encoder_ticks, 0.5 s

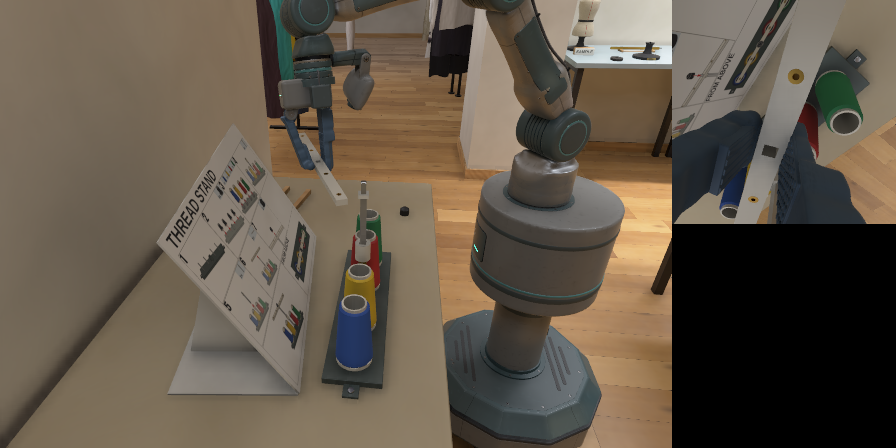R joints -33 30 71 14 78 -84, 520 388 224, -11 21 -97, -91 -42 2, 17. Torso joints 22. Base. Camera 378 1143 558, 14 -85 -51, -99 -15 -2
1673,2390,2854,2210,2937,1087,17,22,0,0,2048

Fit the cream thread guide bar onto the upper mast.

1545,2354,2839,2182,2903,1438,0,22,0,0,2048
